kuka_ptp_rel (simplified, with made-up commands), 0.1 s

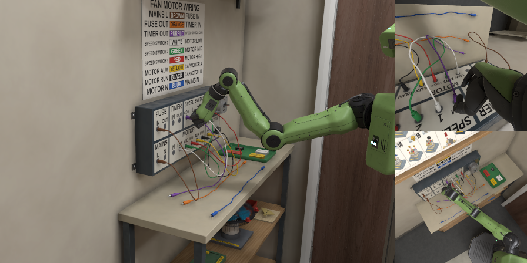R joints 62 24 84 -111 -108, 631 -454 290, 34 -84 -41, 38 53 -76, 12, tips 18 28 107, 18 65 108, 6 43 73, -10 40 65. Torso joints 665. Base. Camera 1000 1080 647, -23 -94 -25, -97 23 2

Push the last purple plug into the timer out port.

PTP_REL {A1 -1.67, A2 -0.13, A3 4.27, A4 -0.70, A5 1.55}
GRIP(11.4)
